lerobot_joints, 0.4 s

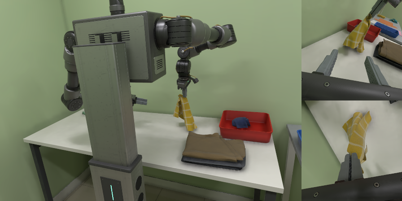R joints 85 28 -110 116 -66 -31 93, 488 -169 247, 30 7 -95, -94 15 -29, 2. L joints 3 28 -20 99 -48 3 23, 446 99 199, 37 -89 -27, -92 -39 5, 60. Torso joints 930. Base. Camera -789 -499 636, 87 39 -30, 39 -92 -8
{"right_j1.pos": 85.5, "right_j2.pos": 27.9, "right_j3.pos": -109.9, "right_j4.pos": 116.2, "right_j5.pos": -66.0, "right_j6.pos": -30.5, "right_j7.pos": 92.7, "right_grip.pos": 2, "left_j1.pos": 3.4, "left_j2.pos": 27.8, "left_j3.pos": -20.4, "left_j4.pos": 99.2, "left_j5.pos": -48.0, "left_j6.pos": 3.2, "left_j7.pos": 23.0, "left_grip.pos": 55, "t1.pos": 930.4, "forward.pos": 0.0, "left.pos": 0.0, "turn_left.pos": 0.0}

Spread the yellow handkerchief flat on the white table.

{"right_j1.pos": 96.6, "right_j2.pos": 23.6, "right_j3.pos": -110.9, "right_j4.pos": 129.5, "right_j5.pos": -70.4, "right_j6.pos": -34.4, "right_j7.pos": 107.5, "right_grip.pos": 4, "left_j1.pos": 8.6, "left_j2.pos": 29.1, "left_j3.pos": -23.5, "left_j4.pos": 95.8, "left_j5.pos": -52.1, "left_j6.pos": 2.5, "left_j7.pos": 21.8, "left_grip.pos": 55, "t1.pos": 931.2, "forward.pos": 0.1, "left.pos": 0.0, "turn_left.pos": 0.0}
